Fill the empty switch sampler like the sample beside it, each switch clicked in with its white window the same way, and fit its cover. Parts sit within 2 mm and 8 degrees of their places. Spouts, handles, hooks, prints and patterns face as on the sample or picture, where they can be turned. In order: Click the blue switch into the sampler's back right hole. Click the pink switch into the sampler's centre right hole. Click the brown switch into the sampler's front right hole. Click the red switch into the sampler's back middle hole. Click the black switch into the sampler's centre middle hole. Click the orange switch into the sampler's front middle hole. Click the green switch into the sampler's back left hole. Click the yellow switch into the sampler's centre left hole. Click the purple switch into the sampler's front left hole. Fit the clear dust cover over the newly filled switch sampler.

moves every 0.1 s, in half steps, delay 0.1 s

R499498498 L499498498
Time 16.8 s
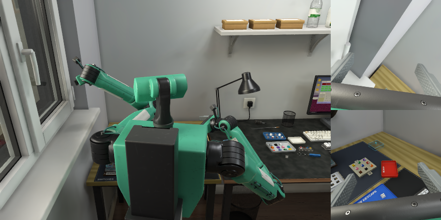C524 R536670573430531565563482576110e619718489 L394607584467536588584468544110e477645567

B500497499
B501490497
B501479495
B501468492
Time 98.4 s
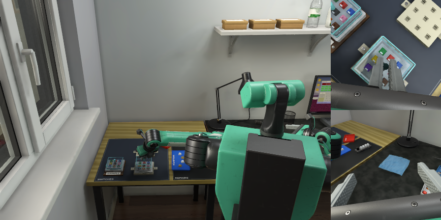C524 R645670546441531575574482565110e714718449 L466714553470584545583500556010e569686550

hold
hold
L498504500502500500500
L498508500502502500500
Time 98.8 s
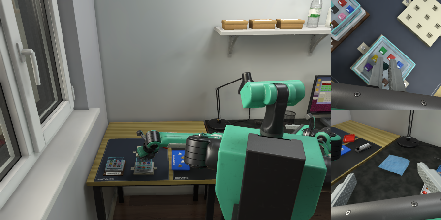C524 R645670546441531575574482565110e714718449 L466715553470584545583500556010e570687550

L500512498502502500500
L500514498
L500514498
L498514500
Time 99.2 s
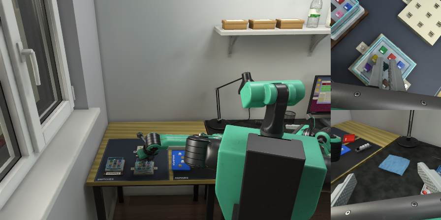C524 R645670546441531575574482565110e714718449 L466718553470584546584499555010e570689549

L498510498
L498510498
L498506498
L498500498
L498498498
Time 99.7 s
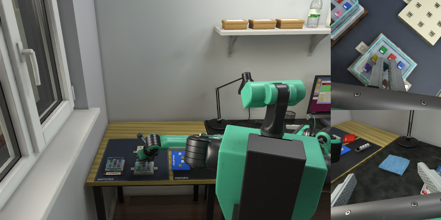C524 R645670546441531575574482565110e714718449 L466719553470584546584500555010e570689549

hold
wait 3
L500500498
hold
hold
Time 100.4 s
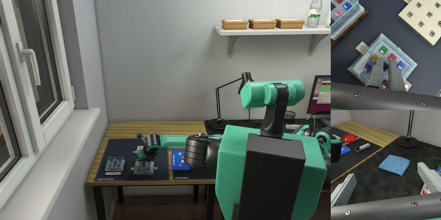C524 R645670546441531575574482565110e714718449 L466719553470584546584500555010e570689549

L498500498500500500524
hold
hold
hold
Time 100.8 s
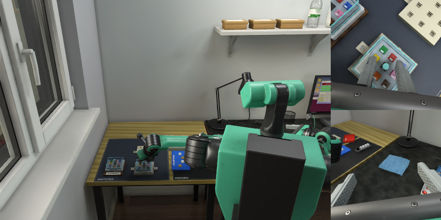C524 R645670546441531575574482565110e714718449 L466719552470584546584500555035e570689549

L500490498
L502474494
L505448488e497472516
L509420483e492454525
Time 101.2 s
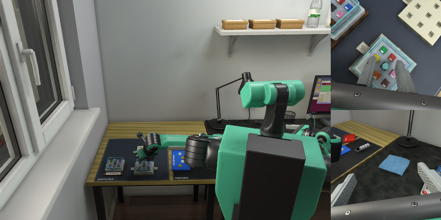C524 R645670546441531575574482565110e714718449 L466716552470584546584500555035e570688549

L510402481
L510398481e486438529
L509412483e494418528
L505436488e500422522
